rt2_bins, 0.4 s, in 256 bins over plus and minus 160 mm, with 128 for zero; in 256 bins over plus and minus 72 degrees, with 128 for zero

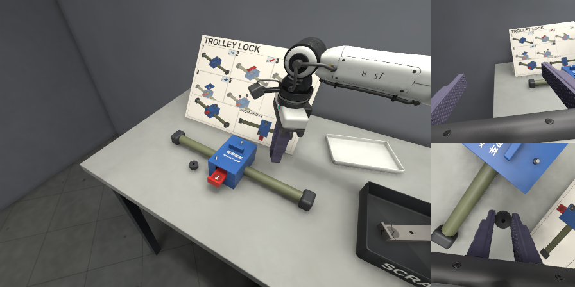R 522 -188 863, 1 0 -100, 99 -14 1, 27. L 426 414 1057, 81 -58 -7, -58 -81 3, 128. Base. Camera 153 -4 1252, 73 -3 -68, -5 -100 0

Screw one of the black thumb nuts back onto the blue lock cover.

0 128 128 141 128 128 128 213 128 128 128 128 128 128 0 128 128 128
